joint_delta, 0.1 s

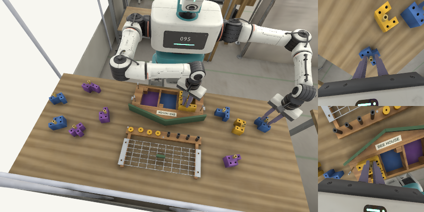R joints 95 8 -90 103 -85 90 -49, 355 37 103, 0 1 -100, -59 -81 -1, 13. L joints 108 81 -112 98 92 -85 -33, 408 479 64, 1 -1 -100, -75 -66 0, 30. Torso joints 328. Base. Camera 826 -118 878, -50 1 -87, -4 100 4

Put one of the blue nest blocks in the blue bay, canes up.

R488500488502485489501487 L500500500500500500500470 B500500500
